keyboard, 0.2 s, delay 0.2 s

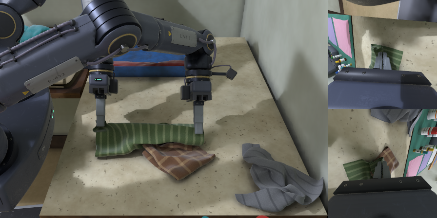R 90 559 678, 0 79 -61, 8 -60 -79, 3. L -168 557 706, 0 80 -61, -7 60 79, 2. Base. Camera 611, 0 59 81, 100 0 0

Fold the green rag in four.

R> f5 w6 i1 L> d1 f8 w10 i1
